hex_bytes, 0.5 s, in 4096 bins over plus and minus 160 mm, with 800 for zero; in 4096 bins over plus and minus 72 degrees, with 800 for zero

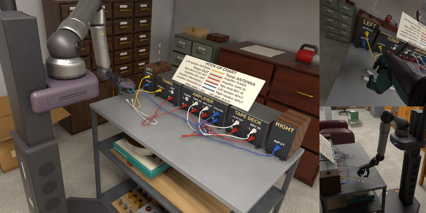R -148 643 1383, 6 95 32, 89 -19 42, 10, tips 18 29 106, 18 65 108, 6 43 74, -10 40 66, -21 39 60. Base. Camera 697, 3 46 89, 100 -6 0

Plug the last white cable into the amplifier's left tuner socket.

78079D9EA8047F5802E6E800800800800800800800800800800800800800800800800800800
